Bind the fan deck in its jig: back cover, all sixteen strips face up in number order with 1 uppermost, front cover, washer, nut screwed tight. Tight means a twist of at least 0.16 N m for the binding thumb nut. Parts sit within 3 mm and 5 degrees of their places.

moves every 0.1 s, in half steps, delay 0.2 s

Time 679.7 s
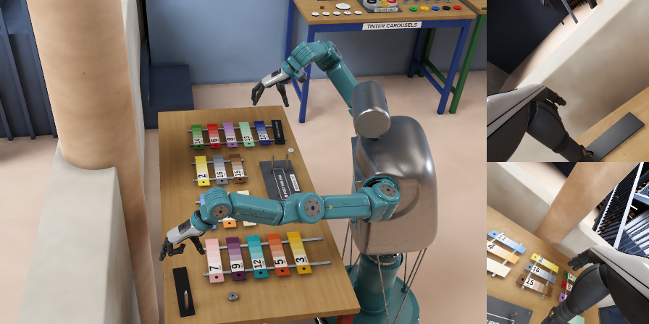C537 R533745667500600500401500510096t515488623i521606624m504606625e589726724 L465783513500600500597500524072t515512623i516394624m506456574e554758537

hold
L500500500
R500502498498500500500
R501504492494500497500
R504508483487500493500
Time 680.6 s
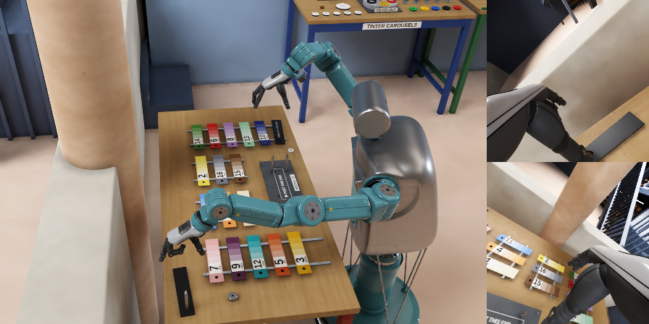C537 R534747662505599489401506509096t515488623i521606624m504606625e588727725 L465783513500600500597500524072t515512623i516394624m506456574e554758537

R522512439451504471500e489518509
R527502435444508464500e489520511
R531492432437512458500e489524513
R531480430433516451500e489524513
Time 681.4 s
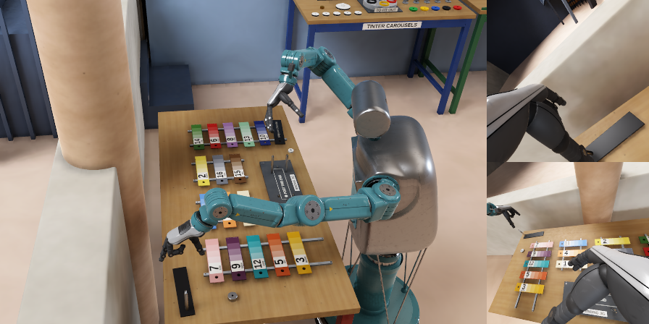C537 R547741631542536416427567492096t515488623i521606624m504606625e583736730 L465783513500600500597500524072t515512623i516394624m506456574e554758537

R476412482424530403500e490536517
R456412501425530393500e488542517
R432422521426528385500e490542517
R410438539427528379500e496540521
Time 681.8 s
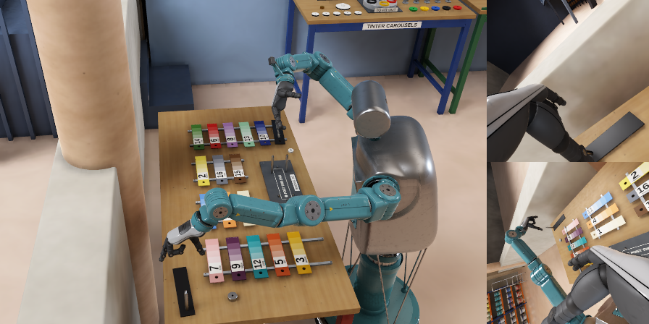C537 R544723626526470408471588463096t515488623i521606624m504606625e581743733 L465783513500600500597500524072t515512623i516394624m506456574e554758537

R385456554429530373500e498534516
R368480566428532369500e495528511
R359514573430534364500e497522508 Le495498509
R363550576430534362500e497518506
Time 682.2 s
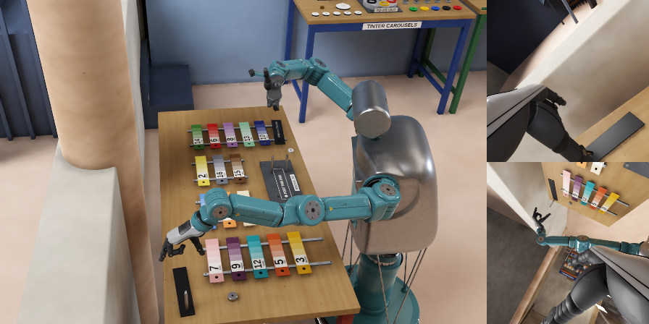C537 R516709638449435444532546417096t515488623i521606624m504606625e580750736 L465783513500600500597500524072t515512623i516394624m506456574e554758537

R375588577430534364500e497518506 L500504500500500498500
R397618573432536366500e496516504
R431636567432536368500e498512502 Le499486506
R462654556437536372500
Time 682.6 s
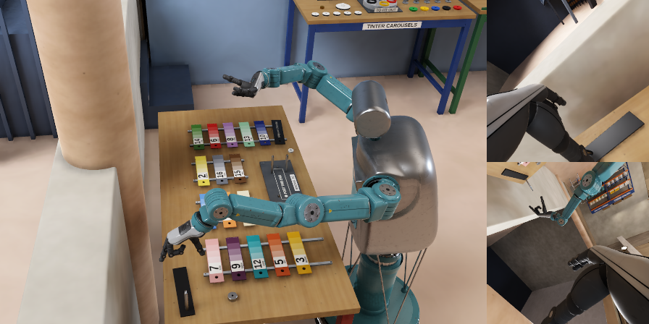C537 R490724654403487481522477405096t515488623i521606624m504606625e579754737 L465784513500600500597500524072t515512623i516394624m506456574e553757539

R487662548441540375500 L500502500
R514658537448542381500
R543644528452542388500e498510502
R562630520459540394500e500504502
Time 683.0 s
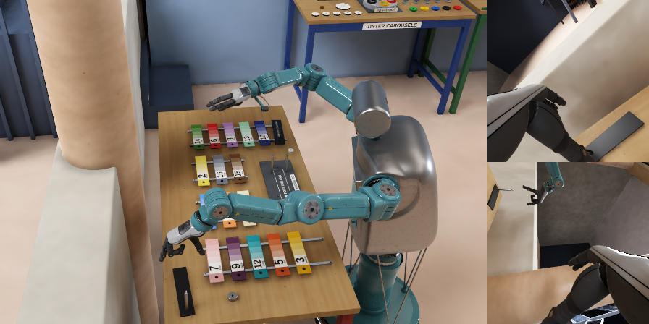C537 R485764667434574493448447433096t515488623i521606624m504606625e578757737 L465783513500600500597500524072t515512623i516394624m506456574e553758538

R572610515470540401500e498508500
R555568508486540427500
R525524505504542457500
R501494506514542478500e476478462
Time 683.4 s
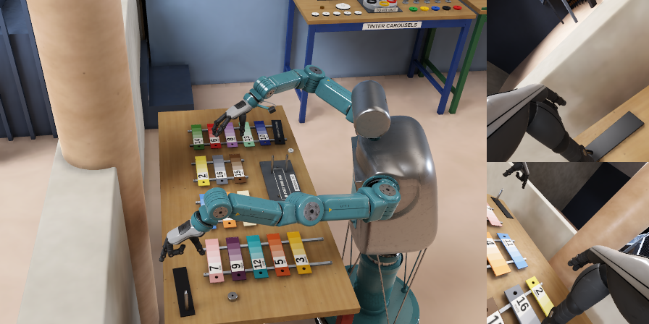C537 R501788670491598484408486464096t515488623i521606624m504606625e578758737 L465783513500600500597500524072t515512623i516394624m506456574e553758538

R495486507517540488500
R495486507513536493500e483482468
R497484506512534497500e485482469
R499486506510528499500e487488475
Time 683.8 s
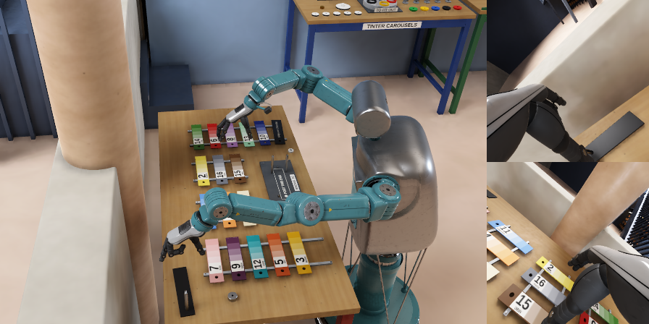C537 R501786671500600494400499492096t515488623i521606624m504606625e574754730 L465783513500600500597500524072t515512623i516394624m506456574e553758538

R498486504508522499500e492490481
R498490504504516500500e495492486
R498494502502510502500e497498494
R500498502
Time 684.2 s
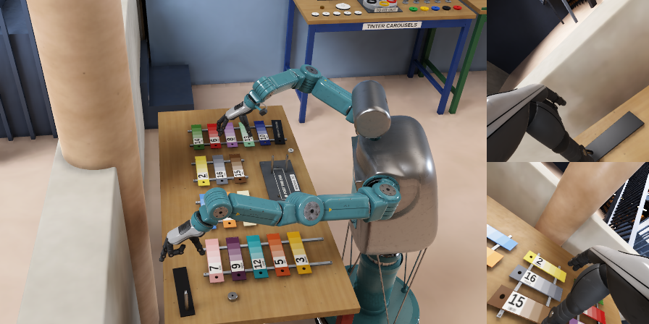C537 R500783673500600499400500509096t515488623i521606624m504606625e572751725 L465783513500600500597500524072t515512623i516394624m506456574e553758538

hold
hold
hold
R500514500t500501500i500499500m500499500 L500518500t500499500i500501500
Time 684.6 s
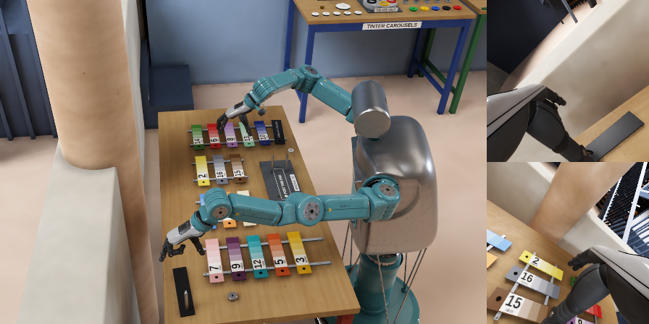C537 R500783673500600500401500511096t515488623i521606624m504606625e571752725 L465783513500600500597500524072t515512623i516394624m506456574e553758538

R500532500t500506501i500494501m500493500 L500538500t500494502i500506502
R500558500502500498500t500511501i500489501m500488500 L500570498t500488501i500511501
R500576500t500515501i500486501m500488500 L500590500t500486500i500515498
R500590500t500513500i500488500m500488500 L500602500t500489498i500512496
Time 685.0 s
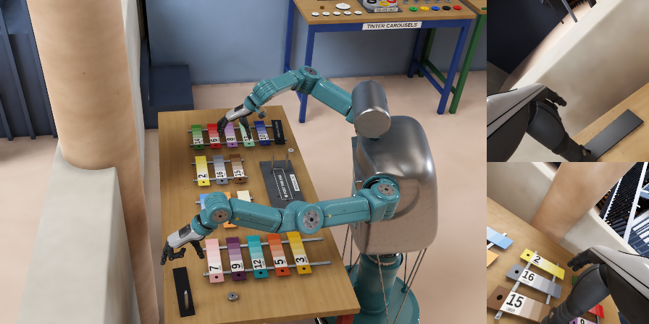C537 R500789673500600500401500511090t515494624i521599625m504600625e571755726 L465791513500600500597500524063t515507625i516401626m506456574e554768534

R500594500t500512500i500489500m500488500e497538510 L500604500t500491493i500510489
R500592500t500506500i500490500m500488500 L500604500t500489486i500508488
R500586500t500506500i500495500m500495500 L502598500t500491485i499504492
R500566500t500501500i500501500 L500578500500500500500t500496491i500503493
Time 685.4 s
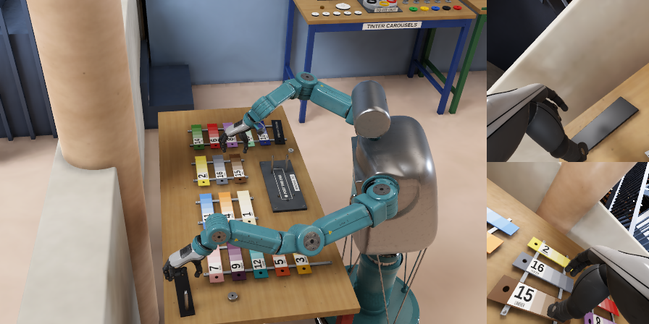C537 R500811673500600501401500511058t515509624i521582626m504583625e570763728 L465815513500600500597500524036t516488615i516419613m506456574e557785529

R500542500t500508500i500497500m500499500 L500552500t499499499i500502498
R500520500t500501500i500498500m500498500 L500524500t500497501i501505498m500500498
Rt500503500 L500508500t500499499i500500499m500500501
Rt500510499i500493499m500495499 Lm500500501
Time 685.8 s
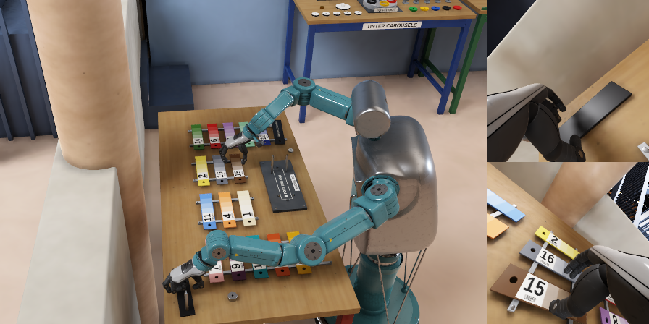C537 R500819673500600500401500511052t515514624i521580626m504581625e570769729 L465824513500600500597500524030t515485610i516423610m506456573e558791528

Rt499500500i500499500m500499500 Lt500501498m500500501
Rt500498500i500501500 L500502500
L500514504
L501526506
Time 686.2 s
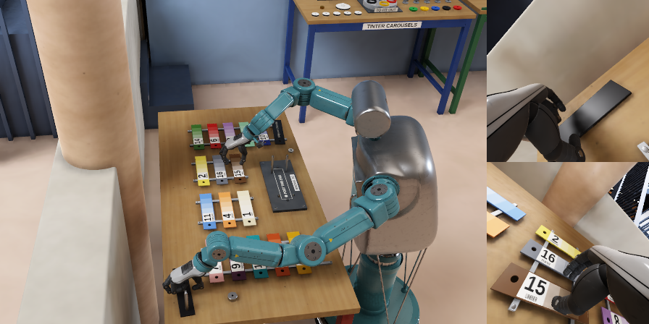C537 R500819673500600500401500511049t515515624i521579625m504580625e570769729 L465825513500600500597500524032t515485608i516421609m506456574e558791528

L500530504
L500526502
hold
L500506500
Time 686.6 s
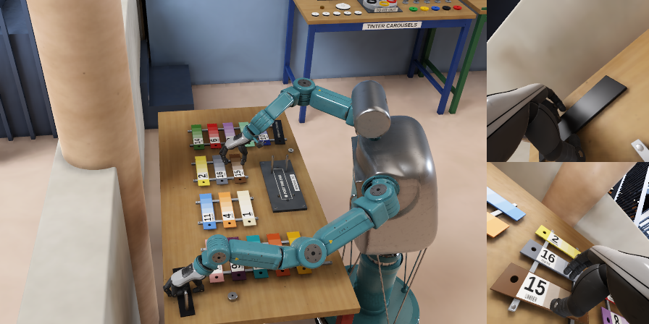C537 R500819673500600500401500511050t515514624i521580625m504580625e570769729 L465830514500600500597500524032t515485608i516421608m506456574e559794529

hold
hold
Lt501495499i501505499
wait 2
Li500500501
